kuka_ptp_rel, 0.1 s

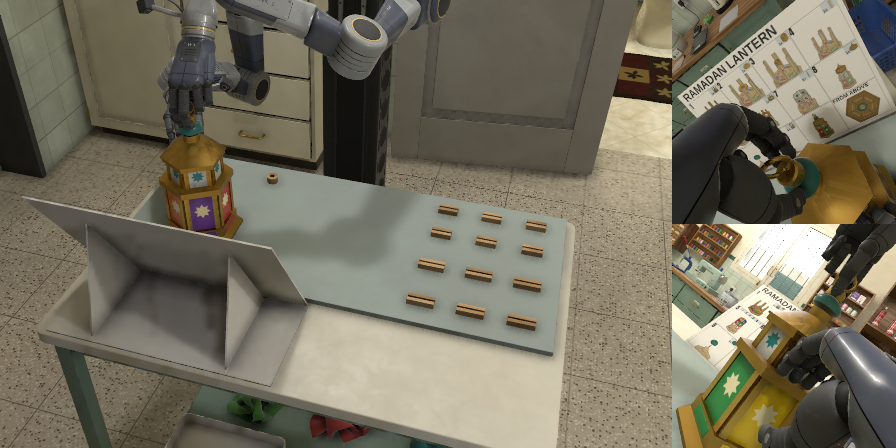R joints 69 5 -60 112 63 -53 -51, 510 -123 969, 59 41 -70, 57 40 72, 50, tips 14 14 124, 21 79 125, 4 81 125, -12 80 122, -27 82 109. L joints -12 93 -64 57 41 -102 67, 583 -83 1112, 0 0 -100, -98 -22 0, 28, tips 15 -25 124, 23 -69 125, 6 -69 125, -10 -41 66, -21 -39 60. Torso joints 569. Base. Camera 1598 583 1813, -73 -27 -63, -35 94 1

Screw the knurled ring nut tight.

R: GRIP(35.5)
L: PTP_REL {A1 -0.06, A2 0.05, A3 0.01, A4 -0.06, A5 -0.05, A6 -0.18, A7 0.18}
L: GRIP(21.6)
L: SET_thumb({thumb_x -0.1, thumb_y -1.6, thumb_z 0.5})
L: SET_index({index_x 0.0, index_y 2.0, index_z 0.0})
L: SET_middle({middle_x 0.0, middle_y 2.5, middle_z 0.0})
